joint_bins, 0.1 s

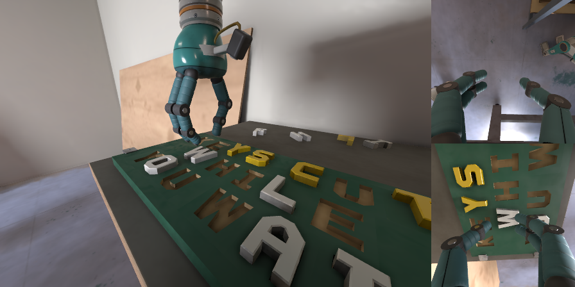R joints 120 19 -73 87 93 -92 -60, 409 133 65, 0 -1 -100, -90 43 0, 41, tips 0 -30 146, 12 28 147, -12 28 147. L joints 80 142 -76 98 -58 78 -139, 251 637 152, 0 0 -100, -43 -90 0, 56, tips 0 37 145, 12 -35 147, -12 -36 146. Torso joints 387. Base. Camera 183 32 131, 88 32 -34, 34 -94 0

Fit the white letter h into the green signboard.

125 138 130 126 128 127 128 122 128 128 128 128 128 128 128 128 128 128 128 128 128 128 128 128 113 128 128 128 128 128 128 128 128 128 128 128 128 128
